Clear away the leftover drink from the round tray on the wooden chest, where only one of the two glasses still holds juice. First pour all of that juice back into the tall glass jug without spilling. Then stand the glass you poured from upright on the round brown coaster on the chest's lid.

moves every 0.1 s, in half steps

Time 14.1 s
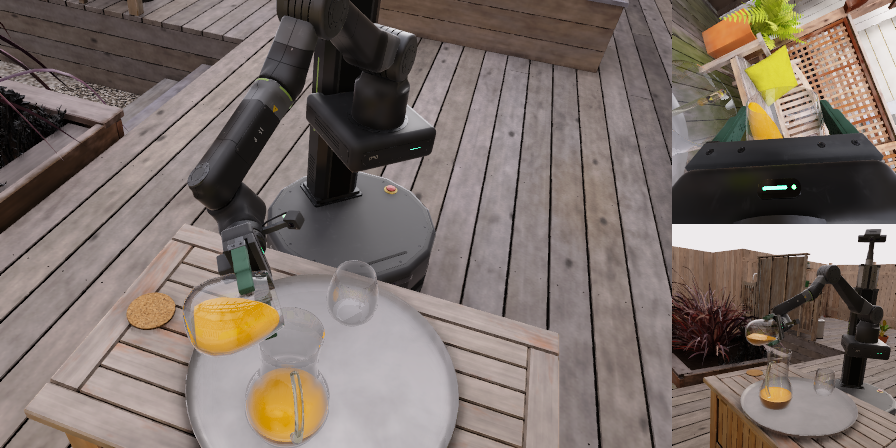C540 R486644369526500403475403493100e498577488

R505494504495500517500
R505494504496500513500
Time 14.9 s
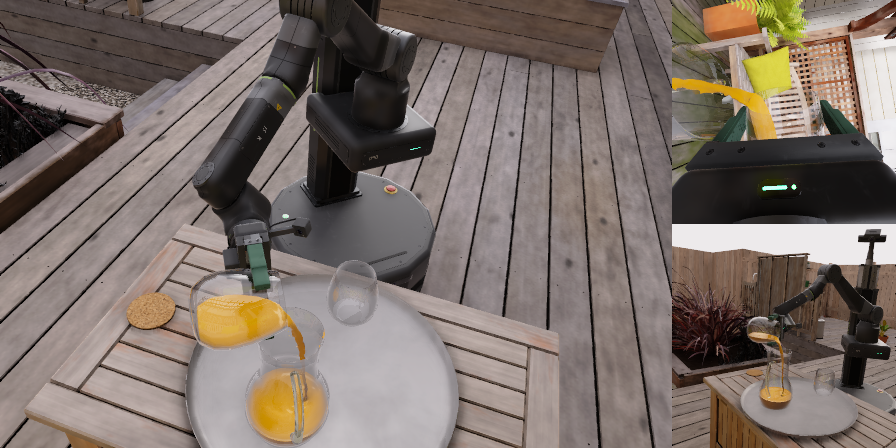C540 R488644369526500403496400499100e499576488

R505496504496500515500
R507496504495500517500
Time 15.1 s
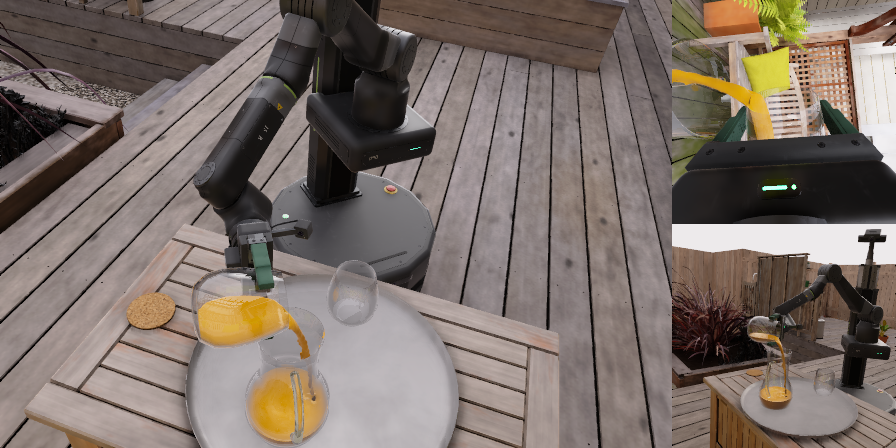C540 R489644369526500403502400500100e499576488

R507496504495500517500
R509496505494500519500
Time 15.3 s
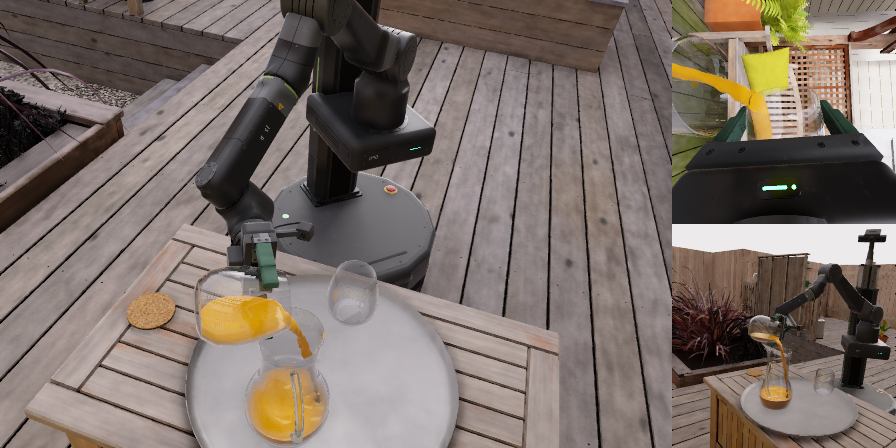C540 R490644370526500403508400502100e499576488

R511496505494500521500
R513498506493500525500
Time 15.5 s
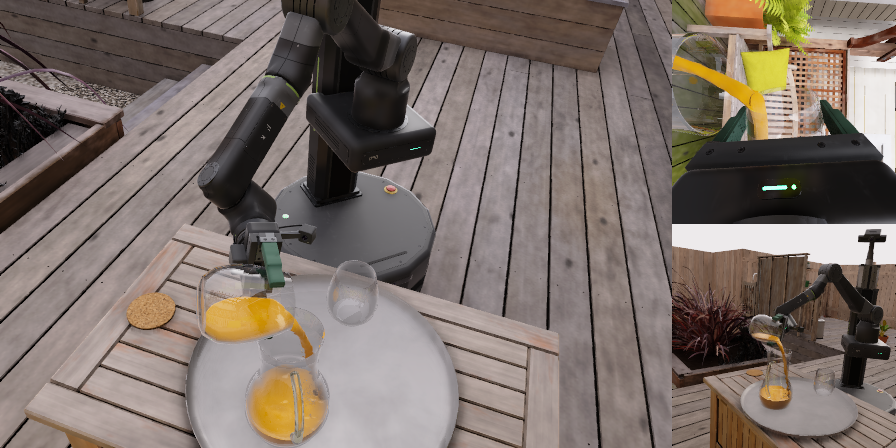C540 R491644370525500403516401504100e500575488

R515498506492500527500
R515500506492500529500
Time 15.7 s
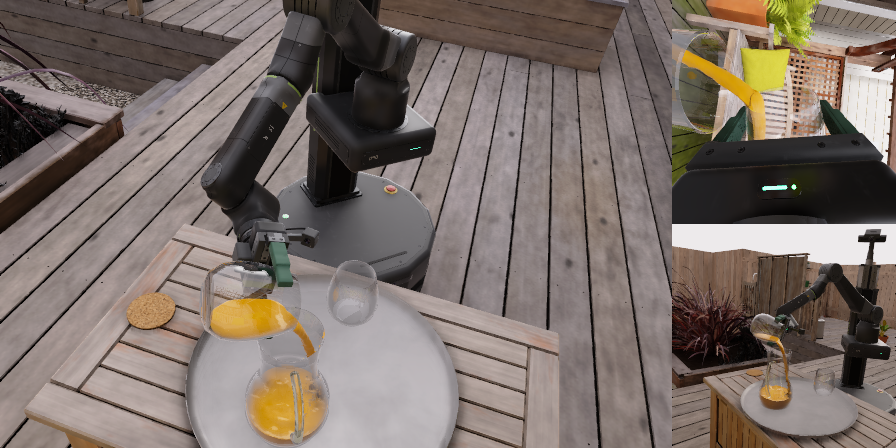C540 R492644370525500403525403507100e500575488

R517498507491498533500
R519500506492498535500
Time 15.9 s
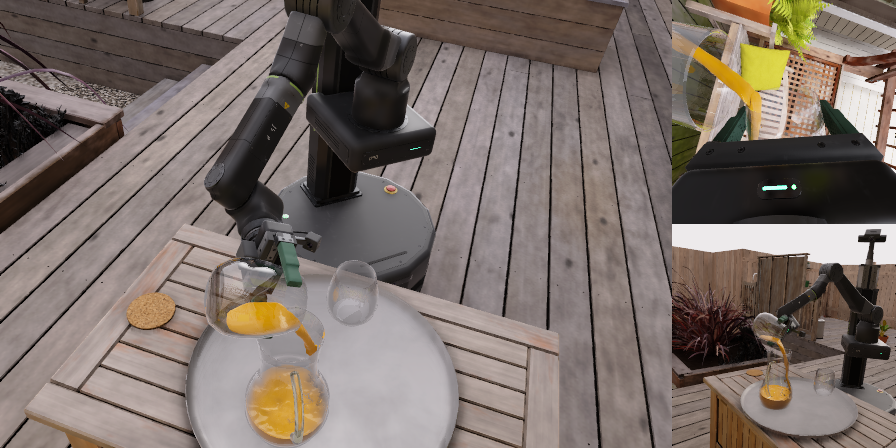C540 R494644371526500403537407510100e501575488

R521500506491500537500
R519498507491500537500
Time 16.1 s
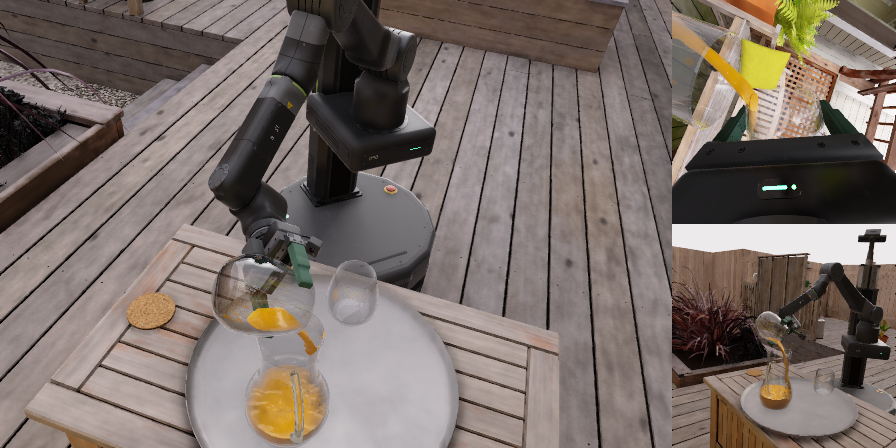C540 R496645371526500403549414513100e502574488

R515498506490500535500
R511498505492500529500
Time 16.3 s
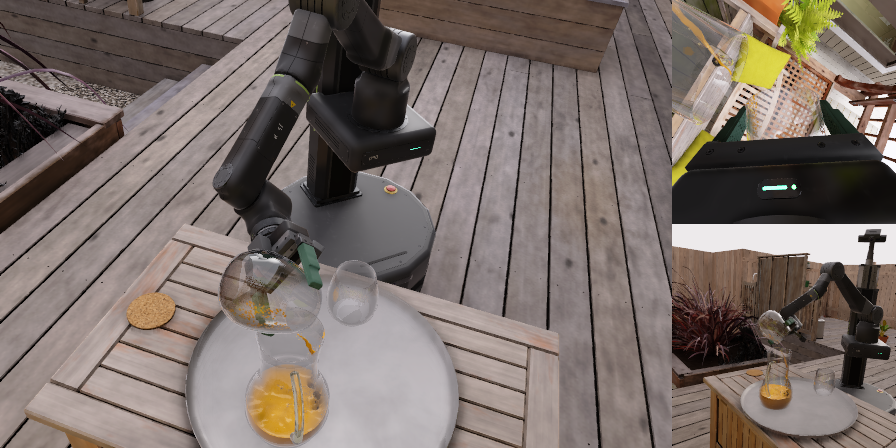C540 R497645372526500403560421516100e503573488

R509500505494500519500
R507496504497500512500
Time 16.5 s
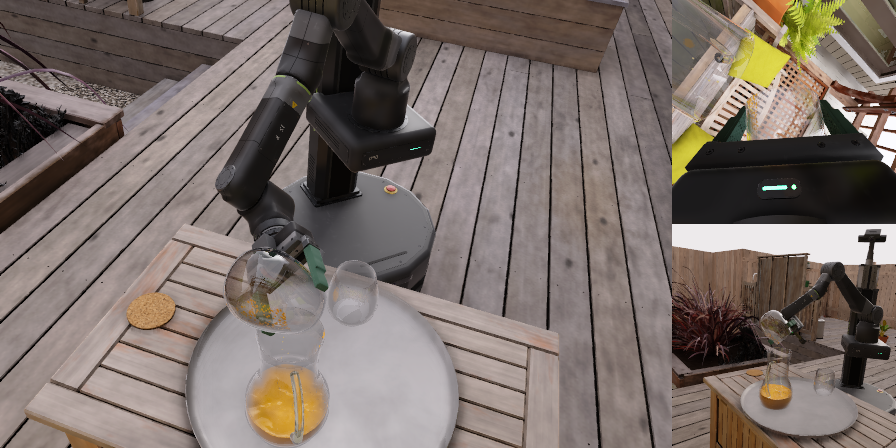C540 R498645372526500403566427517100e503573488

R503496503498500508500
R501496502
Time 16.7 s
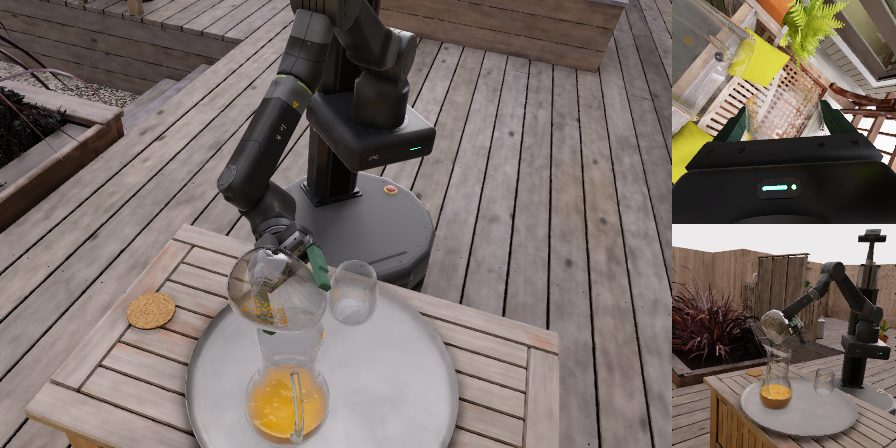C540 R499645372526500403568429518100e503573488

hold
hold
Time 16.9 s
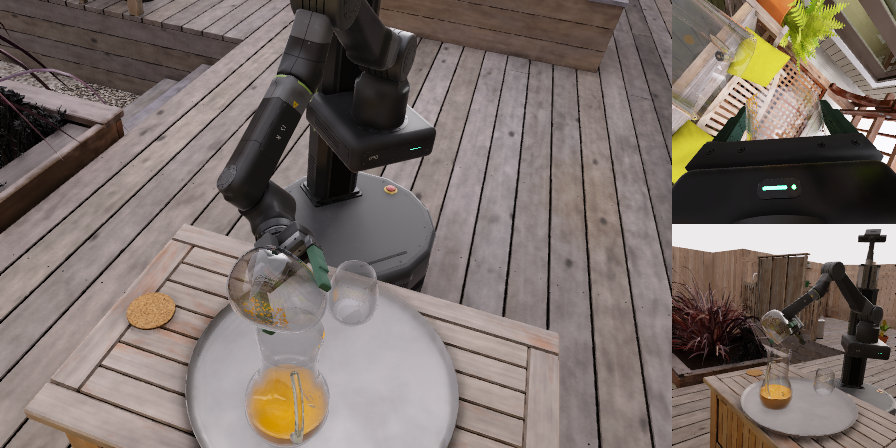C540 R499645372526500403568429518100e503573488

hold
hold
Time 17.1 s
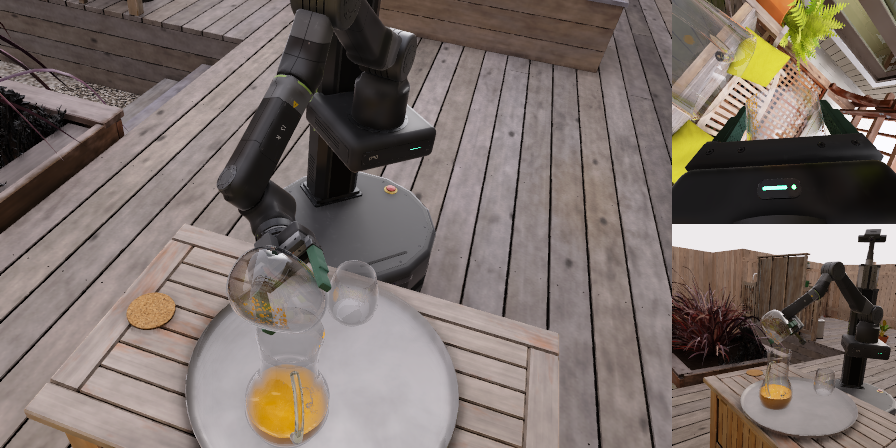C540 R499645372526500403568429518100e503573488

hold
hold
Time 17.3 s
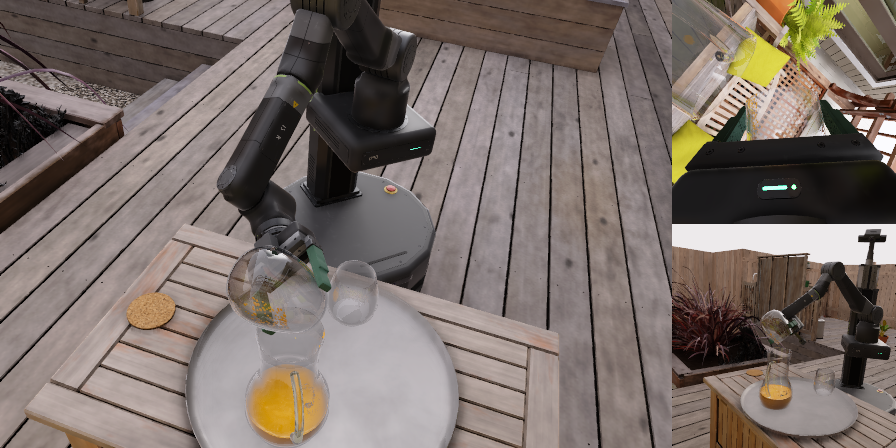C540 R499645372526500403568429518100e503573488

hold
hold
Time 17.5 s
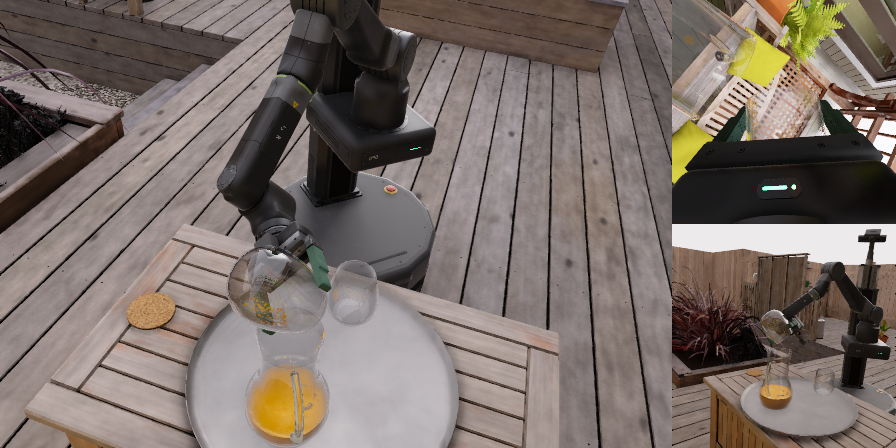C540 R499645372526500403568429518100e503573488

hold
hold
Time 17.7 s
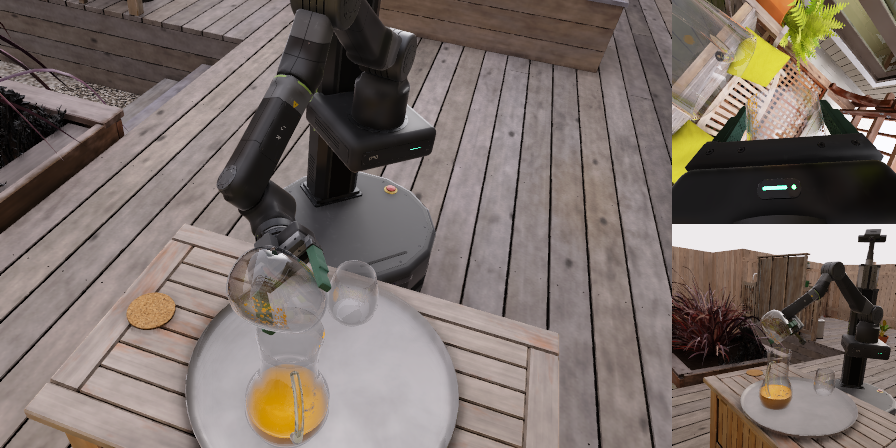C540 R499645372526500403568429518100e503573488

R498494501500500494500
R494494500502500486500
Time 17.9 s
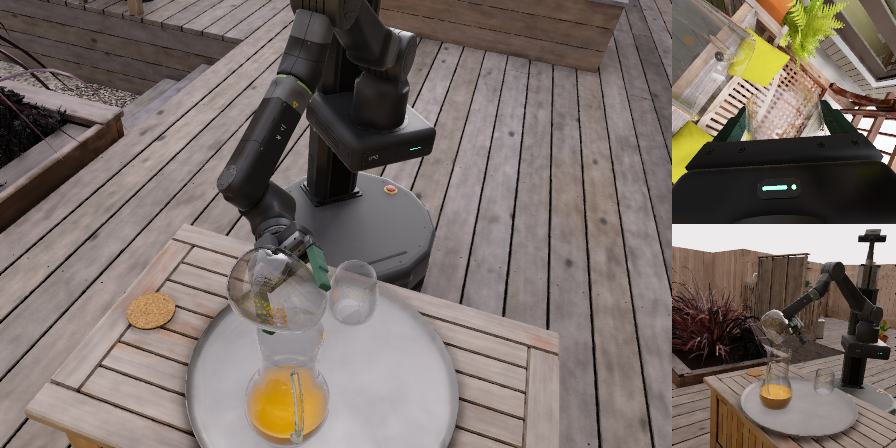C540 R499645372526500403567428518100e503573488

R489496501505502476500
R485496500509502469500
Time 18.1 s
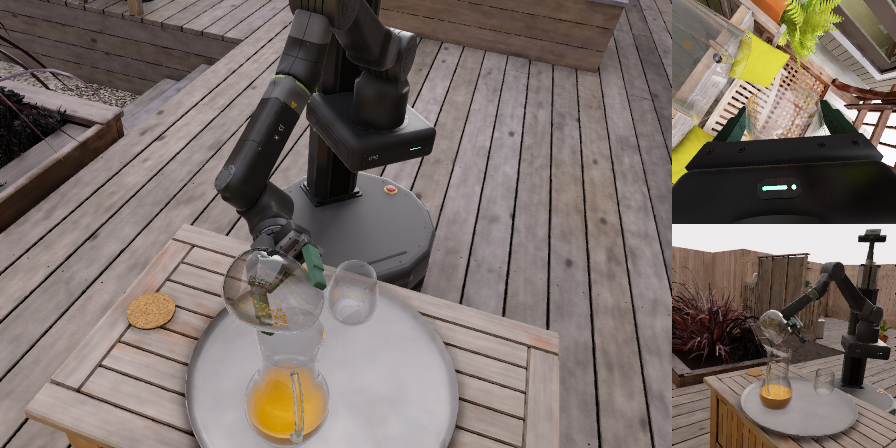C540 R497645372525500403560422516100e503573488

R484494497510500465500
R484492497508500465500
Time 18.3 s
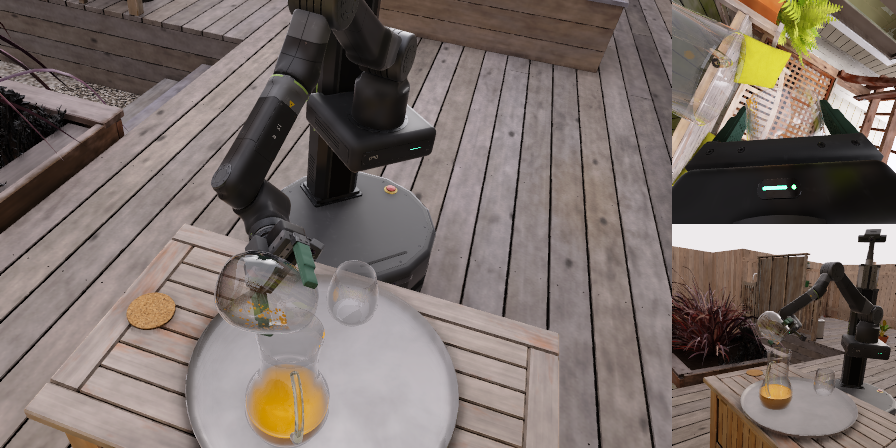C540 R496645372525500403550414513100e502574488

R487488502508500465500
R485482508508500465500
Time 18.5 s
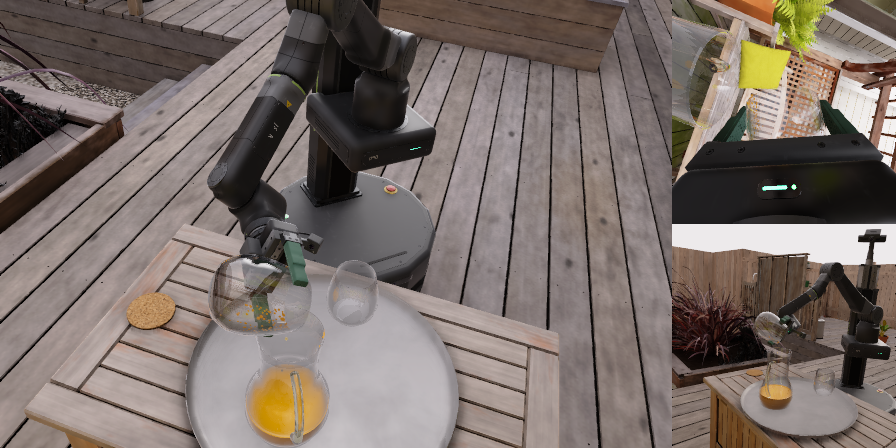C540 R494644371525500403537408509100e501574488

R477468516508500465500
R464454523508500465500
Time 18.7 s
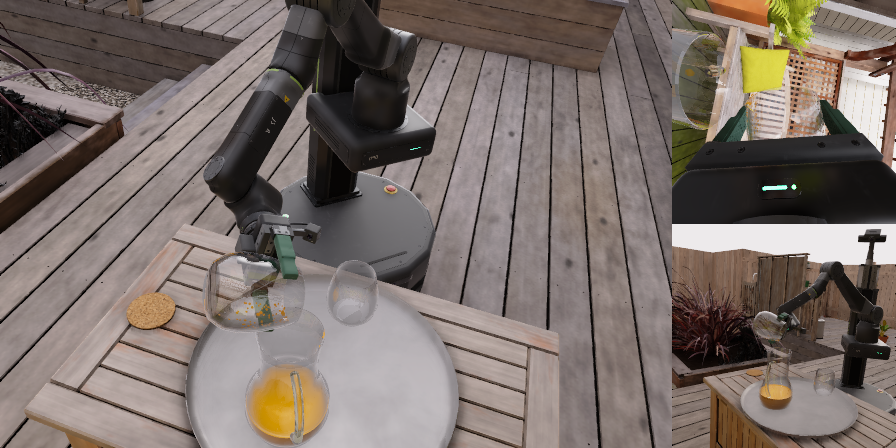C540 R492641373525500403525403506100e501572490

R447440532509500463500
R436432542509500463500
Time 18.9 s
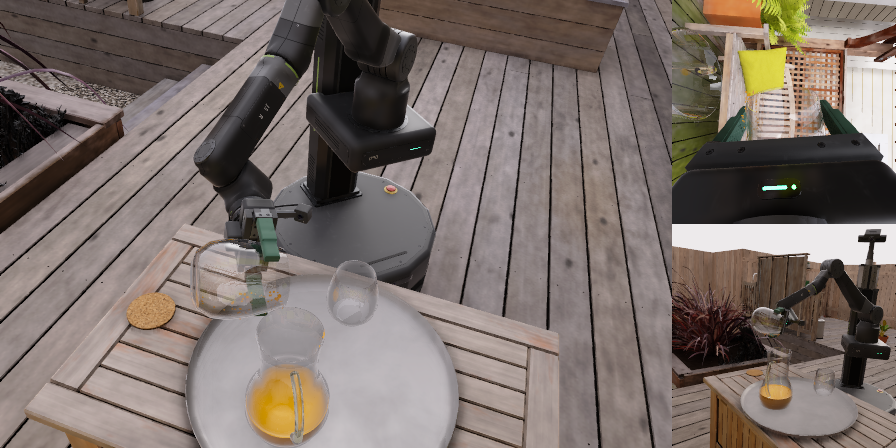C540 R486635376525500403511401503100e499568494

R428432548508500465500
R427436552508500465500
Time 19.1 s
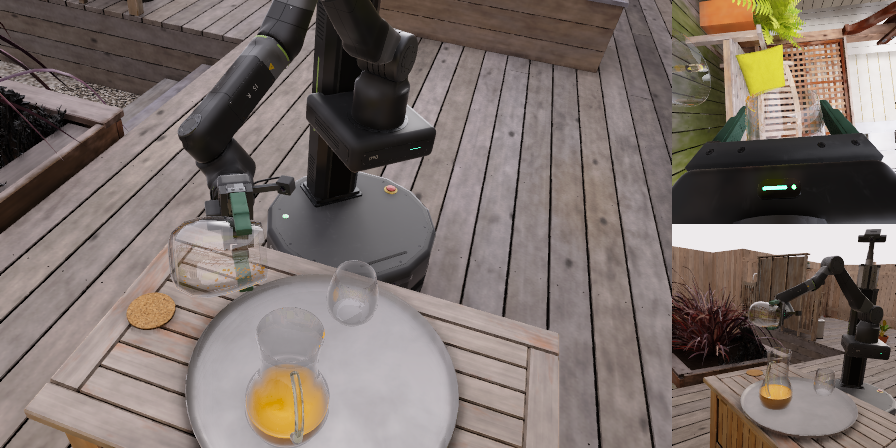C540 R478628381525500403497400499100e497564499

R424444555509500463500
R423452559509500463500
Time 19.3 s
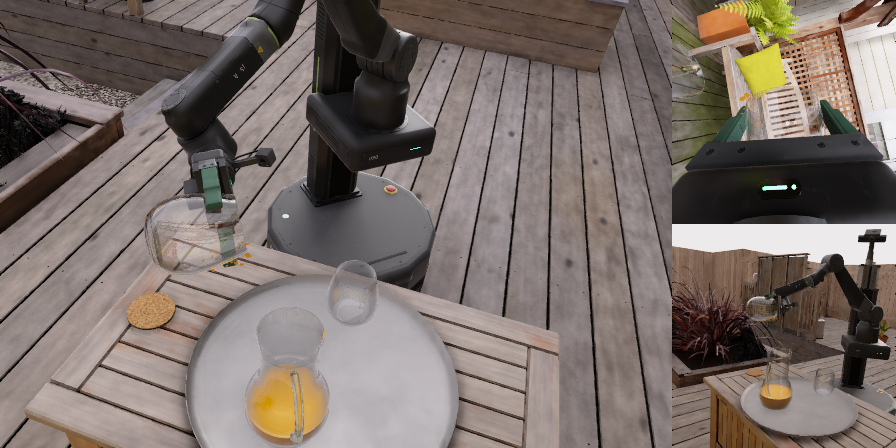C540 R470622386525500403483402495100e494560504

R419466564508500465500
R418478568508500465500
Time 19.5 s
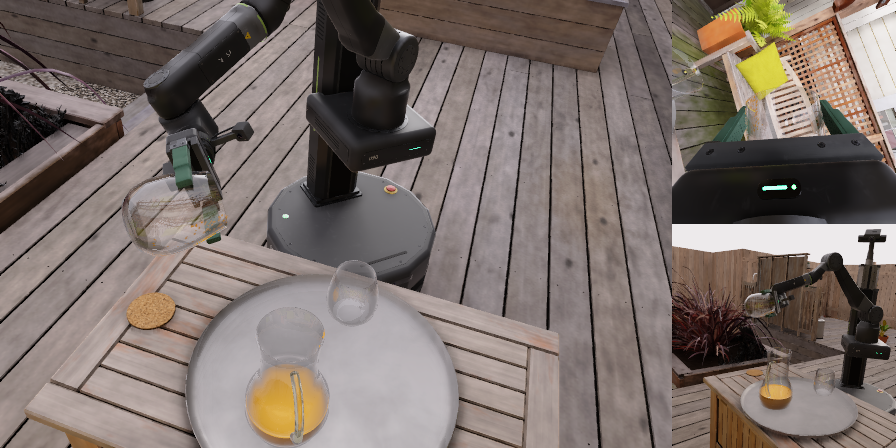C540 R461619393525500403470405492100e491559508

R419496570509500463500
R424512569509500463500
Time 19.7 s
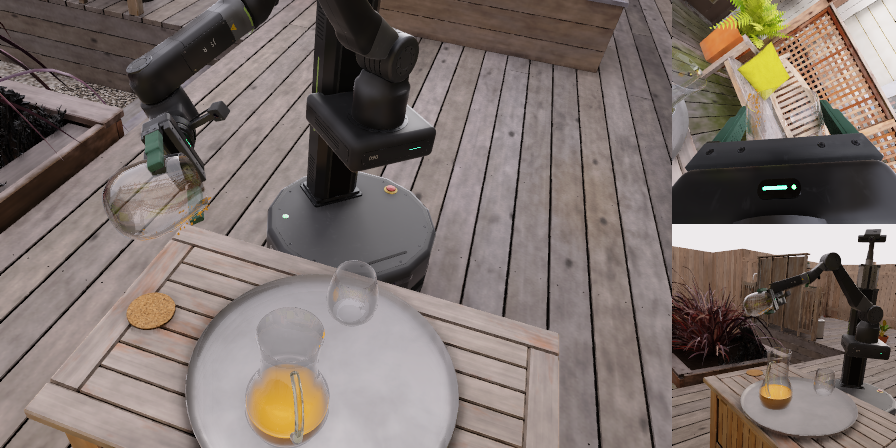C540 R452618400526500403457410488100e487559512

R428532569508500465500
R433548566508500465500
